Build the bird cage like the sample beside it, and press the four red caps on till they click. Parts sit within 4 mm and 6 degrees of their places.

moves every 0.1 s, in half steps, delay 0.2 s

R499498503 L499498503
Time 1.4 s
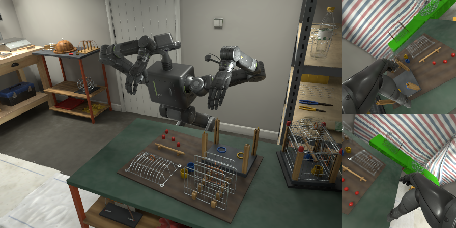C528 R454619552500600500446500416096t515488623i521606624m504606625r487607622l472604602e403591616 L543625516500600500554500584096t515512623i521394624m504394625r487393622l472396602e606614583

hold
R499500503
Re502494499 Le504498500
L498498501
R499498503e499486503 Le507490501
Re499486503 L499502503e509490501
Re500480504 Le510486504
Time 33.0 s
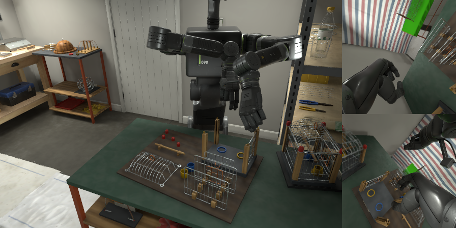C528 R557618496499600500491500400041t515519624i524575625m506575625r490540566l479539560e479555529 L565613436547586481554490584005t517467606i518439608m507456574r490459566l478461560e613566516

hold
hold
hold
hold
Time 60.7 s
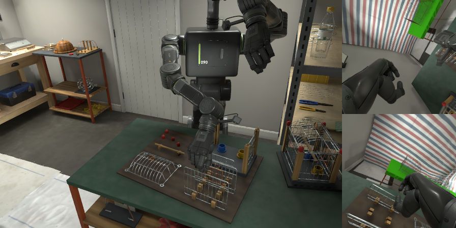C528 R521648427503598480447485416004t517533606i518561608m506543574r490540566l479539559e492596526 L565563437547586480554490584005t517467606i518439608m507456574r490459566l478461560e598545522

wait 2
L496502495
L494504492
R497502499 L494504490
hold
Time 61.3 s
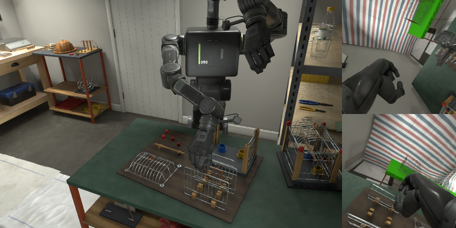C528 R521649427503598480447485416004t517533606i518561608m506543574r490540566l479539559e492596526 L565563436547586480554490584005t517467606i518439608m507456574r490459566l478461560e598545522

hold
hold
R499512498
R499524498497500499500
R499532498
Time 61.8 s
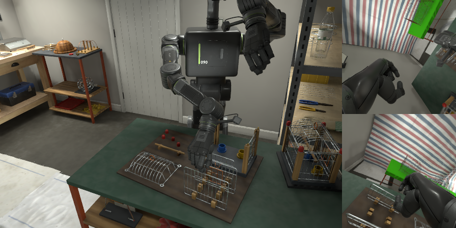C528 R521649428503598480447485416004t517533606i518561608m506543574r490540566l479539559e492596526 L564563436547586480554490584005t517467606i518439608m507456574r490459566l478461560e597545522

R497530499
R497524499
R497514499
hold
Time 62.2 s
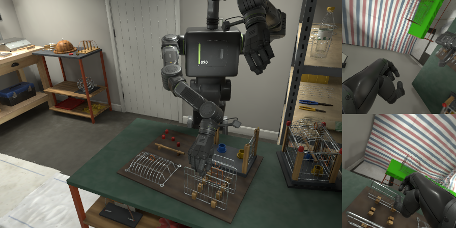C528 R521653427504598479447484416004t517533606i518561608m506543574r490540566l479539559e493598527 L564563436547586480554490584005t517467606i518439608m507456574r490459566l478461560e597545522

hold
Rt500502500i500497500
Rt500504500i500495500
hold
Rt500503500i501495500
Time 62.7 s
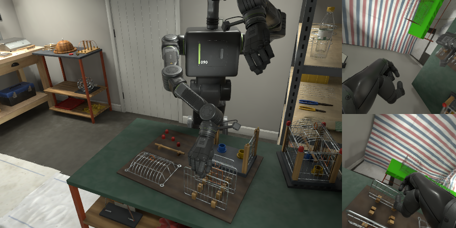C528 R521655428504598479447484416003t517534606i518560608m506543574r490540566l479539559e494599527 L564563436547586480554490584005t517467606i518439608m507456574r490459566l478461560e597545522

Ri501495500
Ri501495500
Rt500502500
Rt500503500
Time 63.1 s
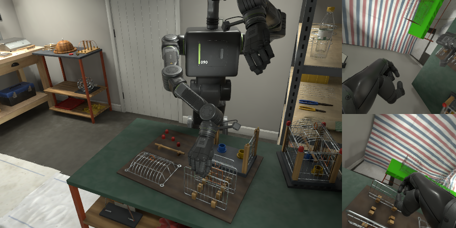C528 R521655428504598479447484417000t518538606i519554608m506543574r490540566l479539559e494599527 L564563436547586480554490584005t517467606i518439608m507456574r490459566l478461560e597545522

Rt500504500i500500499
R497490499t500500499i500498499
R497476499t500502498i500495497m501500498r500500498l500500498
R497446497i501494497m501500497r500500497l501500497
R500422500t501504497m500500497
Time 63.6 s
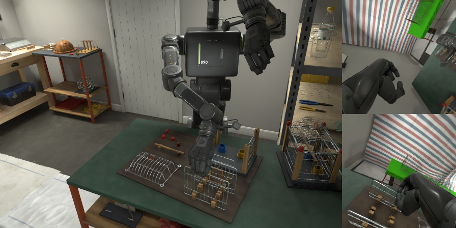C528 R521654428504598479447484416000t517540607i519553608m506543574r490540566l479539559e493599527 L564563436547586480554490584005t517467606i518439608m507456574r490459566l478461560e597545522

R502398506t501504498m500500497r500500497l501501497
R506390515m500500497r500500497
R515392531m500500497l500500498
R524402546m500500497r500500497l500500498
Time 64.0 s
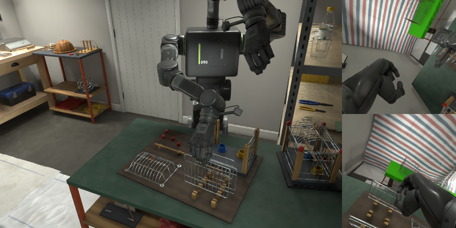C528 R522638428504598479447484417000t518538606i520552608m506543570r490540562l479539556e489592526 L564563436547586480554490584005t517467606i518439608m507456574r490459566l478461560e597545522

R534420566m500500497l500500498
R543436582
R550456594501500497500m500500497r500501498l500501498
R553470601
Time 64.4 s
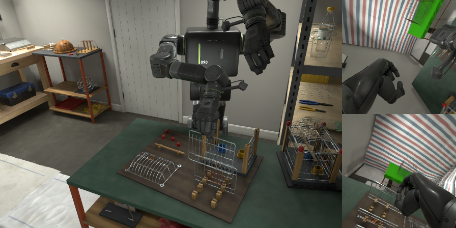C528 R526621436504598478447483417000t518538606i520552608m506543566r491540559l479540553e482583526 L564563436547586480554490584005t517467606i518439608m507456574r490459566l478461560e597545522

R554480603
R555484601m500501499r499501499l500501499
R548492588e521474498
R542498574501500497500e519468499
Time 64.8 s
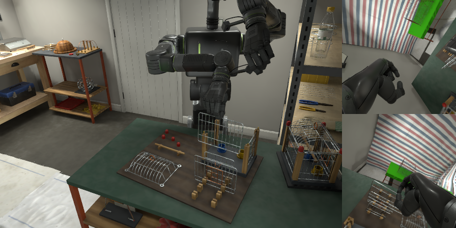C528 R538613458505597478447484417000t518538606i520552608m506543564r491541557l479541552e478579526 L564563436547586480554490584005t517467606i518439608m507456574r490459566l478461560e597545522

R525504550m500501500r500501499e517466499
R514506529e519476499
R504506509
Rt500503498i500497498r500501500
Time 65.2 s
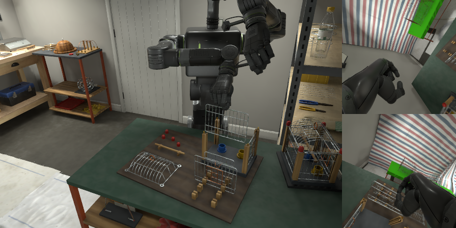C528 R545613471505597478447484417000t518538606i520552608m506545563r490542556l478541551e479574526 L564563436547586480554490584005t517467606i518439608m507456574r490459566l478461560e597545522

Rt500502499i500498499m500499502r500500502l500500502
Rm500499503l501499503
Rm500499504r500499503
R497504499
